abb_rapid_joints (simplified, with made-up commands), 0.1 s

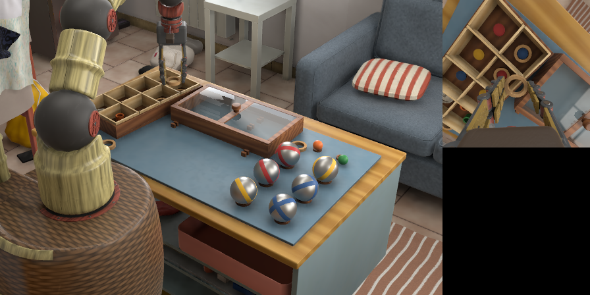R joints -23 44 21 59 1 56 -16, 720 290 120, -1 1 -100, 62 -79 -1, 46. Torso joints 291. Base. Camera -704 -912 1045, 68 49 -54, 58 -82 0
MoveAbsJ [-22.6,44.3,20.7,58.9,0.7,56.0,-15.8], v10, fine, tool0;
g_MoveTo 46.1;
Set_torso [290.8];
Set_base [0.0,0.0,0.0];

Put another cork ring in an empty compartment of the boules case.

MoveAbsJ [-26.5,47.5,18.9,55.3,1.1,58.1,-12.4], v400, fine, tool0;
g_MoveTo 40.4;
